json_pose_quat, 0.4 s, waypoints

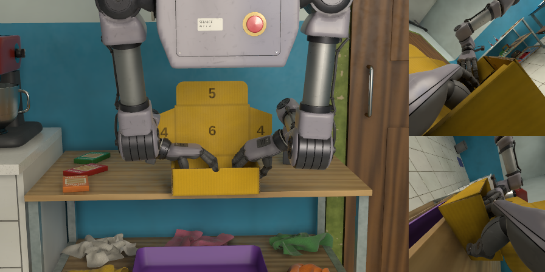R 449 -100 856, 53 20 -82, -12 98 16, 54, tips 15 18 124, 25 93 125, 5 81 126, -13 70 122, -37 88 109. L 437 32 850, 9 -50 -86, 5 86 -50, 35, tips 15 -23 125, 23 -72 125, 5 -72 125, -13 -72 122, -34 -73 109. Base. Camera -1346 89 1309, 98 -3 -18, -3 -100 -1
{"right": {"position": [0.449, -0.100, 0.856], "rotation": [0.284, -0.036, 0.954, 0.094], "gripper": 0.054, "thumb": [0.015, 0.018, 0.124], "index": [0.025, 0.093, 0.125], "middle": [0.005, 0.081, 0.126], "ring": [-0.013, 0.070, 0.122], "little": [-0.037, 0.088, 0.109]}, "left": {"position": [0.437, 0.032, 0.850], "rotation": [0.051, 0.014, 0.964, -0.260], "gripper": 0.035, "thumb": [0.015, -0.023, 0.125], "index": [0.023, -0.072, 0.125], "middle": [0.005, -0.072, 0.125], "ring": [-0.013, -0.072, 0.122], "little": [-0.034, -0.073, 0.109]}, "base": [0.000, 0.000, 0.000]}

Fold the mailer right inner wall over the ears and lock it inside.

{"right": {"position": [0.449, -0.106, 0.852], "rotation": [0.305, -0.028, 0.950, 0.070], "gripper": 0.049, "thumb": [0.015, 0.022, 0.124], "index": [0.024, 0.093, 0.125], "middle": [0.005, 0.080, 0.125], "ring": [-0.013, 0.071, 0.121]}, "left": {"position": [0.436, 0.031, 0.845], "rotation": [0.050, 0.014, 0.964, -0.261], "gripper": 0.051, "thumb": [0.013, -0.007, 0.125], "middle": [0.005, -0.073, 0.125]}}
